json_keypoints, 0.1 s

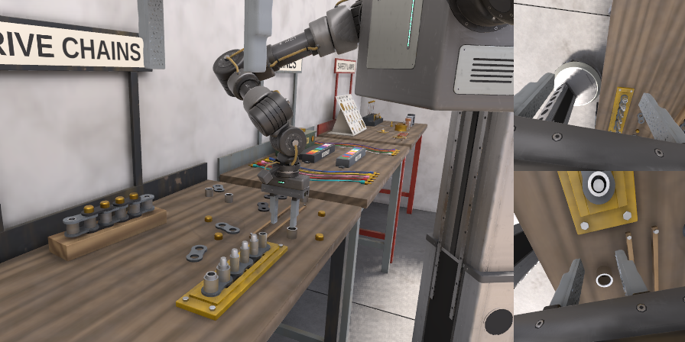R 288 -174 67, 0 0 -100, 83 -55 0, 42. L 481 380 448, -1 0 -100, 77 -64 0, 110. Base. Camera 470 760 440, -11 -96 -25, -99 11 3
{"right": {"points": [288.2, -173.9, 186.8, 262.5, -157.1, 66.7, 314.0, -191.1, 66.8]}, "left": {"points": [481.4, 380.2, 568.1, 530.5, 337.9, 448.0, 431.0, 421.6, 448.2]}, "base": [0.0, 0.0, 0.000]}

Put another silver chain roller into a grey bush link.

{"right": {"points": [265.8, -202.5, 176.8, 239.8, -186.0, 56.8, 291.2, -220.0, 56.9]}, "left": {"points": [481.5, 380.6, 568.0, 530.6, 338.4, 447.9, 431.1, 422.0, 448.1]}, "base": [0.2, 0.0, 0.000]}
